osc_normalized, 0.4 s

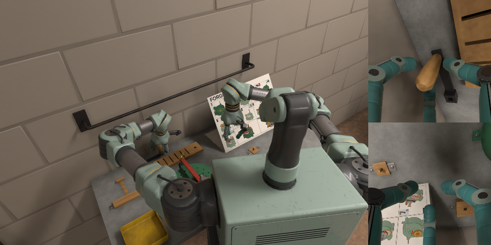R 518 -17 168, 0 0 -100, 23 97 0, 36, tips 0 -26 147, 22 13 147, -22 13 147. L 626 332 55, 30 17 -94, -73 -60 -34, 42, tips 0 29 147, 25 -14 147, -25 -14 147. Base. Camera -305 191 876, 81 0 -59, -7 -99 -10

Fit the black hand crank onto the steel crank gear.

[0.000, 0.000, 0.000, 0.000, 0.000, 0.000, 0.49, 0.000, 0.000, 0.000, 0.000, 0.000, 0.000, 0.000, 0.000, 0.000, 0.000, 0.000, 0.000, 0.000, 0.000, 0.000, 0.71, 0.000, -0.049, -0.005, -0.057, 0.030, -0.011, 0.059, 0.030, -0.011, 0.000, 0.000, 0.000]
